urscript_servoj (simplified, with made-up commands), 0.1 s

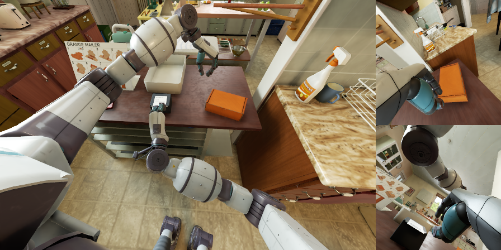R joints 48 9 -82 114 -62 -71 73, 526 278 139, 82 25 -51, 48 17 86, 27, tips 21 34 153, 30 82 155, 6 82 154. L joints 86 33 -50 80 86 -82 -35, 808 127 228, -5 2 -100, -30 95 3, 12, tips 21 -42 153, 29 -74 154, 6 -75 154. Torso joints 490. Base. Head 18 55. Camera 178 22 625, 55 18 -82, 31 -95 0
right: servoj([0.8439, 0.1496, -1.4230, 1.9857, -1.0827, -1.2450, 1.2712])
right: rq_move(198)
right: set_thumb([0.021, 0.034, 0.153])
right: set_index([0.030, 0.082, 0.155])
right: set_middle([0.006, 0.082, 0.154])
left: servoj([1.5024, 0.5831, -0.8660, 1.4019, 1.4975, -1.4388, -0.6094])
left: rq_move(230)
left: set_thumb([0.021, -0.042, 0.153])
left: set_index([0.029, -0.074, 0.154])
left: set_middle([0.006, -0.075, 0.154])
set_torso([0.490])
set_base([0.000, 0.000, 0.0000])
set_head([0.3162, 0.9586])

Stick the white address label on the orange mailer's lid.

right: servoj([0.8423, 0.0755, -1.4453, 1.9194, -1.1210, -1.2521, 1.2799])
right: set_thumb([0.022, 0.034, 0.154])
right: set_middle([0.006, 0.082, 0.155])
left: servoj([1.5098, 0.5831, -0.8690, 1.4018, 1.4972, -1.4495, -0.6250])
left: rq_move(229)
left: set_thumb([0.021, -0.041, 0.153])
set_base([0.000, 0.000, -0.0001])
